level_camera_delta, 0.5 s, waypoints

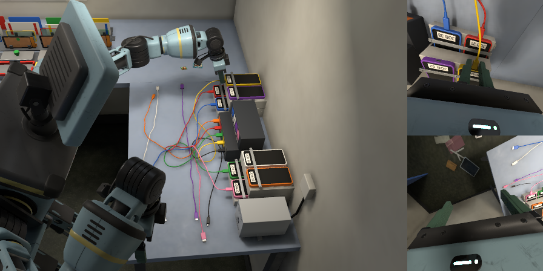R -75 802 414, 0 100 0, 7 0 100, 110. L 153 1068 1294, 25 97 3, -12 0 99, 17. Base. Camera 1184, 5 74 67, 100 -7 0

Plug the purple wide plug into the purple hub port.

R500500500500500500500 L458466509500466500500 B500500500
